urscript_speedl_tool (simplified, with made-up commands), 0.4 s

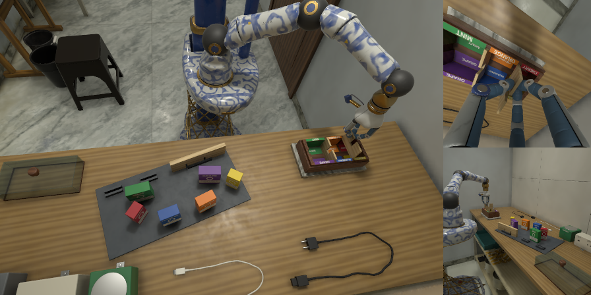R 535 699 476, 6 100 -2, 99 -6 13, 2, tips 0 -14 146, 7 4 146, -5 4 146. Base. Camera 1610, 5 87 50, 100 -6 0

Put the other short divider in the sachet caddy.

speedl(in_tool([0.001, -0.002, 0.043, 0.00, 0.00, 0.00]), a=5)
rq_move(255)
set_thumb([0.000, 0.000, 0.000])
set_index([0.000, 0.000, 0.000])
set_middle([0.000, 0.000, 0.000])
set_base([0.000, 0.000, 0.000])
